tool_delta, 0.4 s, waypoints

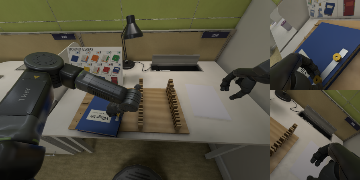R 364 294 262, 0 100 0, 5 0 100, 30, tips 15 25 124, 24 69 125, 7 69 126, -10 40 66, -21 39 59. L -110 495 292, 0 100 0, 90 0 -43, 15, tips 16 -31 124, 24 -61 125, 6 -60 124, -10 -41 57, -22 -41 52. Base. Head 13 40. Camera 558, -2 72 69, 100 3 0

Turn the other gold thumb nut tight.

R500500500500500500501t500500500i500500500m500499500r500500500l500500500 L500500501499500585485t500489497i499503499m500502499r500499499l500500500 B500500500 E500500
